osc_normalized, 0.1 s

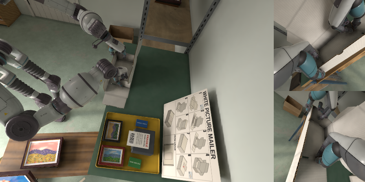R 746 -24 872, 22 -15 -97, 41 91 -5, 0, tips 20 39 153, 27 57 151, 8 57 77. L 680 180 905, 5 22 -97, -100 3 -4, 33, tips 22 -21 153, 22 -96 154, 9 -54 93. Base. Camera 818 -557 1692, 4 51 -86, 98 14 12

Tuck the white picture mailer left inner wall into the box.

[0.000, 0.000, 0.000, 0.000, 0.000, 0.000, 1.00, 0.000, 0.000, 0.000, 0.000, 0.000, 0.000, 0.000, 0.000, 0.000, 0.004, -0.003, -0.021, 0.000, 0.000, 0.000, 0.44, 0.000, 0.000, 0.000, 0.000, 0.000, 0.000, 0.000, 0.000, 0.000, 0.000, 0.000, 0.000]
